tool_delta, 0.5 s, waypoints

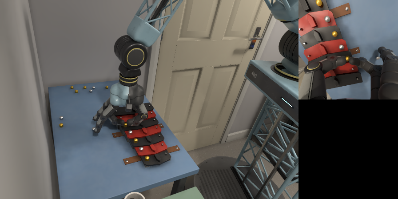R -31 507 609, -1 100 -1, -100 -1 -8, 6, tips 0 -17 158, 30 96 176, 0 12 159, -30 108 171. Camera 555, 6 54 84, 99 -11 0

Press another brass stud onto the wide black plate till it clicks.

R500500497501499501494t500519489i500499501m500471479r500498501
